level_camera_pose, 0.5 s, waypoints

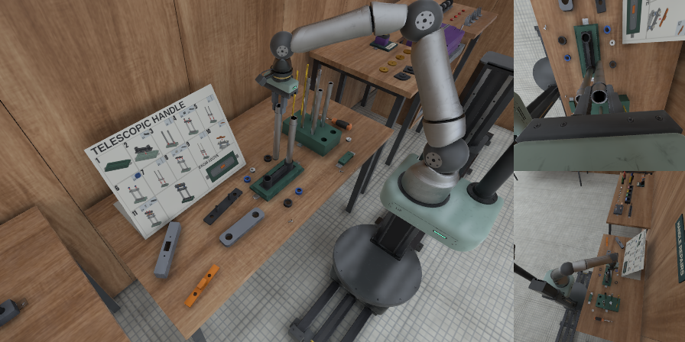R 78 637 873, 0 100 0, -72 0 69, 24. Base. Camera 1633, 0 74 67, 100 0 0
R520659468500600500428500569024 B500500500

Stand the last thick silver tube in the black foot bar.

R511656445500600500428501569014
